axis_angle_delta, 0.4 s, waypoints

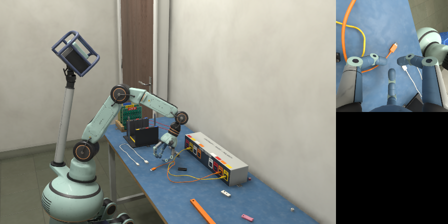R 247 -326 852, -51 10 -85, -27 93 27, 24, tips 0 -20 133, 18 11 133, -17 10 133. Base. Camera -724 -1490 1669, 62 71 -34, 76 -65 2

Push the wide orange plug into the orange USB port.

position: 0.0 0.0 -0.3; rotation: -0.15 -0.72 -0.68 0.4; gripper: 2.5; thumb: 0.0 0.0 0.0; index: 0.0 0.0 0.0; middle: 0.0 0.0 0.0
base: 0.0 0.0 0.0
